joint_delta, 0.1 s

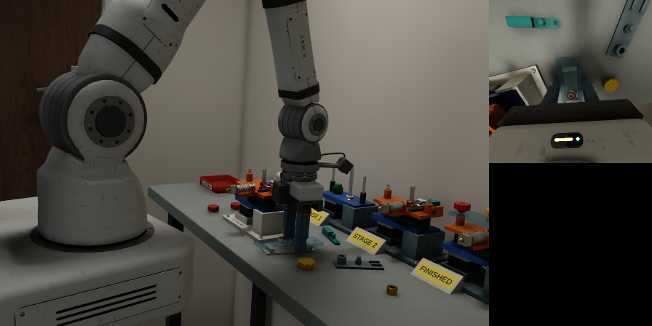R joints 3 31 132 0 17 17, 441 -21 18, 0 0 -100, -36 -93 0, 41. Torso joints 471. Base. Camera -233 -660 349, 63 75 -20, 77 -64 5

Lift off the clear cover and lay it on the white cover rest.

R500500500501500499490
